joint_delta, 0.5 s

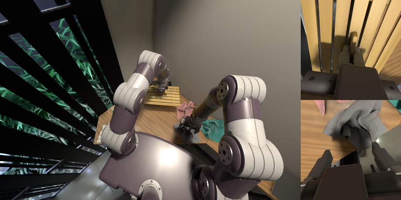R joints -18 28 33 114 0 5 18, 336 -98 926, 0 0 -100, 0 -100 0, 94. L joints -2 46 20 79 1 34 -69, 518 172 943, 0 -1 -100, -95 -33 0, 12. Torso joints 806. Base. Head 25 57. Camera 7 30 1668, 49 23 -84, 42 -91 0

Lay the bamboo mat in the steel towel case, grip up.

R500500500500499500501500 L568584454393493569477488 B500500500
